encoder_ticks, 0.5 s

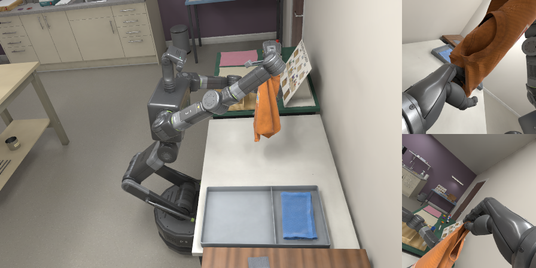R joints 125 9 -55 14 142 -96 -53, 538 -48 600, -6 71 -71, -6 70 71, 0, tips 13 41 124, 21 50 125, 2 48 126, -13 47 122, -28 49 109. L joints 75 29 -65 68 145 -74 2, 487 13 223, -79 -58 -21, -59 81 0, 41, tips 15 -18 124, 21 -75 125, 4 -74 126, -13 -75 122, -28 -78 109. Torso joints 227. Base. Camera 576 -1492 1305, -21 76 -61, 98 17 -13
3471,2146,1422,2206,3665,957,1441,0,13,41,124,21,50,125,2,48,126,-13,47,122,-28,49,109,2901,2375,1313,2825,3703,1210,2071,41,15,-18,124,21,-75,125,4,-74,126,-13,-75,122,-28,-78,109,227,0,0,2048

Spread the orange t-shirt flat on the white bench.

3474,2144,1422,2201,3665,955,1440,0,20,76,106,19,30,116,5,37,120,-12,48,122,-28,49,109,2892,2369,1336,2823,3684,1202,2084,25,15,-25,124,21,-65,125,4,-63,126,-13,-64,122,-28,-70,109,227,0,0,2048
